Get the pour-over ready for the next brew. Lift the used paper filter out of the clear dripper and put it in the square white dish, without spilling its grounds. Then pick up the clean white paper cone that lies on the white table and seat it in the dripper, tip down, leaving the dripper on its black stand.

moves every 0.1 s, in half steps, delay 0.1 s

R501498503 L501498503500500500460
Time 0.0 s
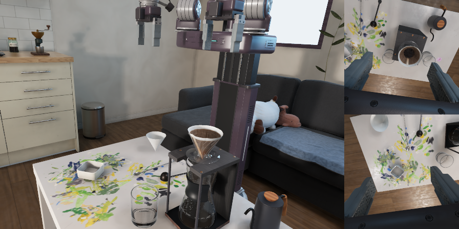C518 R475510480500600500563500422094e498408528 L535510427500600500563500422094e558399465

R497498510500502500500 L497502501498500499460
R492498521500504500500 L492506498495500497460
R481498540500508500500 L485514493489500491465
R471498559500510500500 L477522491484500488500
R462500578500514500500 L469532486480500483500
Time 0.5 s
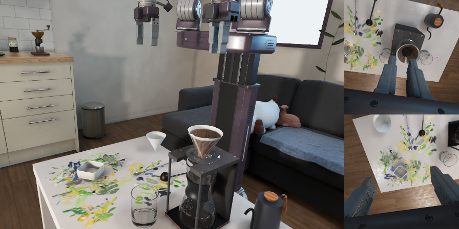C518 R472510487500600500559500419094e497406532 L532513425506600494563491423020e553401463

R455500590500518500500 L462536482475500480500
R452498595500518500500 L459540479472500481500
R452498597502518501500 L457540478470500480500
R452498597502520501500 L462536482472500481500
R452498597502520501500 L465532484475500483500
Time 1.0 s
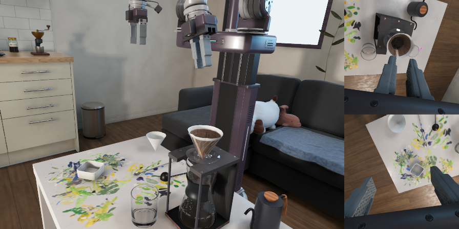C518 R459510511500600499545499411094e493402545 L521524419524593472558463428020e537412461

R454498591502518501500 L475524487481500489500
R459500583502516501500 L485516491486500492500
R469498566502512501500 L491508495491500495500
R479498546502508501500 L498502499
R489498526
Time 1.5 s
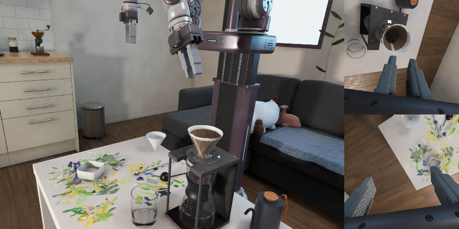C518 R450510530500600499533499406094e490401553 L517528417531587462555451433020e530419462

R497498510502502501500
hold
hold
hold
hold
hold
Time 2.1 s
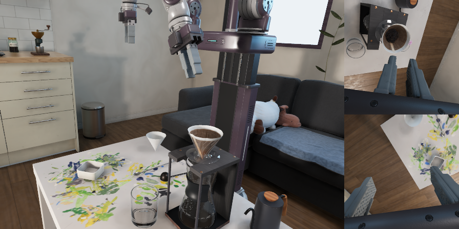C518 R449510531500600500532500405094e490401554 L517528417531587462555451432020e530419462

R503498502 L503498502
hold
R503498502 L503498502
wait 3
R502506501e500510500 L502506501e500508500
R502520501e500524500 L502520501e500522500
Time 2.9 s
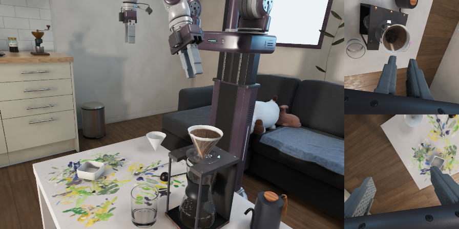C518 R449510531500600500532500405094e490402554 L517528417531587462555451432020e530419462

R502536501e500538500 L502536501e500538500
R502548501e497546498 L502548501e498548499
R502554501e493550496 L502554501e497554498
R502552501e495550497 L502552501e497552498
R502548501e498548499 L502548501e498548499
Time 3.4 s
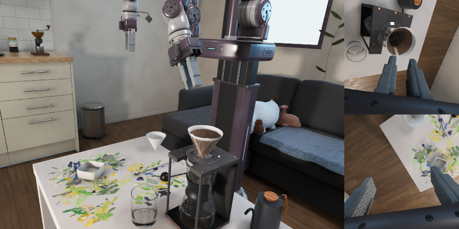C518 R449522531500600500532500405094e489413553 L517539417531587462555451433020e529431461

R502544501e500548500 L502544501e498546499
R503544502e500546500 L502544501e500546500
R503542502e500546500 L502542501e500546500
R502542501e500546500 L502542501e500546500
R500540500e500546500 L502542501e502544501
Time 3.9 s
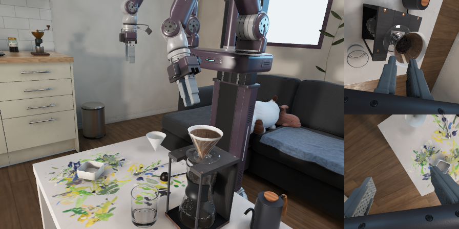C518 R450534531500600500532500405094e489425553 L517551417531587462555451433020e529443461

R502534501e505542503 L502534501e503540502
R502520501e505530503 L502520501e505526503
R502506501
L502498501
hold
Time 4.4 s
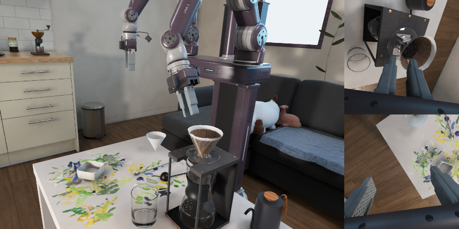C518 R449540531500600500532500405094e490431554 L517557417531587462555451432020e530449462

hold
hold
L504506498
L504512493
L507522488
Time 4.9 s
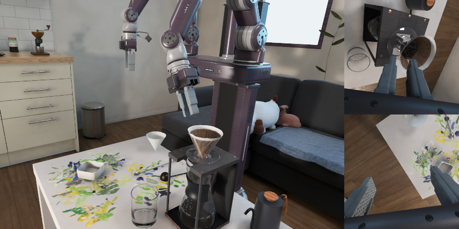C518 R449540531500600500532500405094e490431554 L517558417531587462555451432020e530449462

L509528485
L509528485
L507522488
L507516493
L505508496
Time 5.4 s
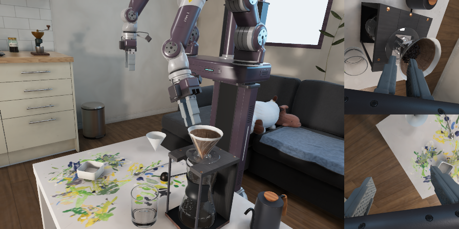C518 R449540531500600500532500405094e490431554 L519565413531587462555451432020e529455457

hold
L502500501
L502500501500502500480
hold
L502498501500500500500
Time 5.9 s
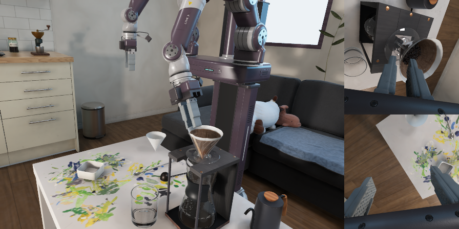C518 R449540531500600500532500405094e490431554 L520566412530587462555451432002e529455457

hold
hold
hold
L502492501
L502484501
L498468503
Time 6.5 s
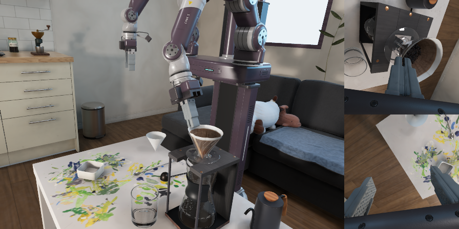C518 R449540531500600500532500405094e490431554 L520564412530587462555451432002e529454457

L494450506
L490428508
L486414512
L472414518502504501500
L458424526502508501500
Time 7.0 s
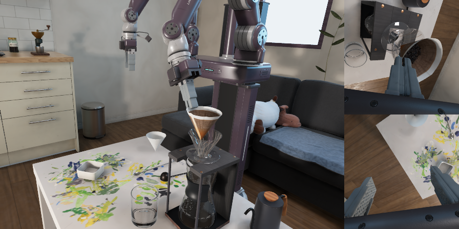C518 R449540531500600500532500405094e490431554 L516547415529588462555452431002e534443464

L440444536502514504500
L424468545503518507500
L414494548505524508500
L412516552505528508500
L413538550505530510500
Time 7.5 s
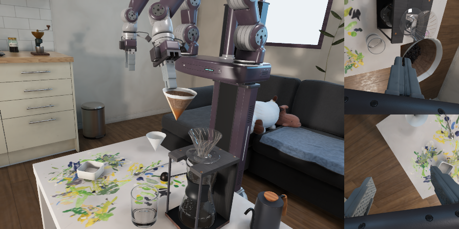C518 R449540531500600500532500405094e490431554 L496541426519590460544456421002e530441472

L417554548504528512500
L422566546504528512500
L426574544505530510500
L426578544505530510500
L426578544505530510500
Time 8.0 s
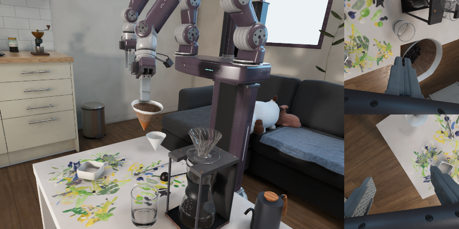C518 R449540531500600500532500405094e490431554 L476558437501592462526463411002e518452475

L426576544503530511500
L428576545504530512500
L427576547504530512500
L425576546505530510500
L426576544505530510500
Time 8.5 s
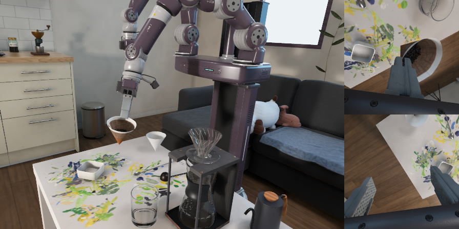C518 R449540531500600500532500405094e490431554 L456577448484593467504467406002e508469479

L428576545504530512500
L427576547504530512500
L427576547505528510500
L435572542504526509500
L443570536504524509500
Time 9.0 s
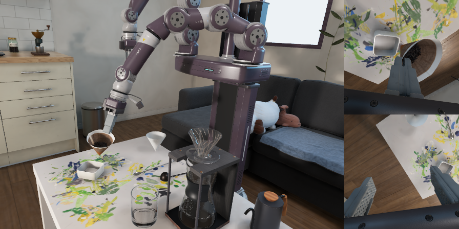C518 R449540531500600500532500405094e490431554 L438597460471593477483471406002e500491482

L461562525502518508500
L476552516503510507500
L489534507
L497522501501502503500
L503510499
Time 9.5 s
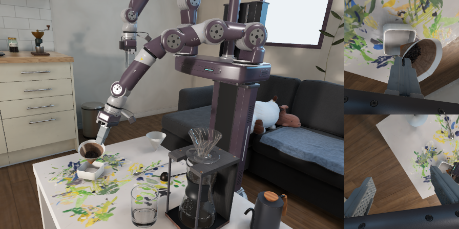C518 R449540531500600500532500405094e490431554 L431609464465592481476472407002e499506483

hold
hold
hold
hold
L503504499
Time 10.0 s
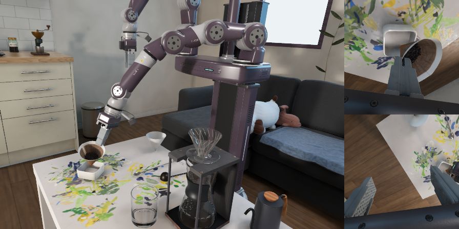C518 R449540531500600500532500405094e490431554 L431610464465592481476472407002e500507483

L504512498497502501500
L505524496496502502500
L505530496498502503500
L507532497499502502500
L504524498499502502500
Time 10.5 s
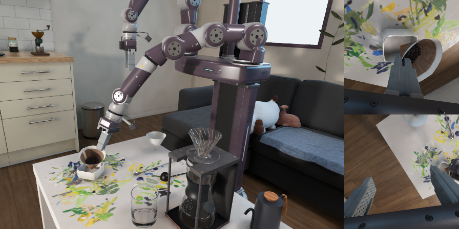C518 R449540531500600500532500405094e490431554 L432616463464591480475470408002e501513483

L501516498
L501510498499500502518
hold
hold
L502498501
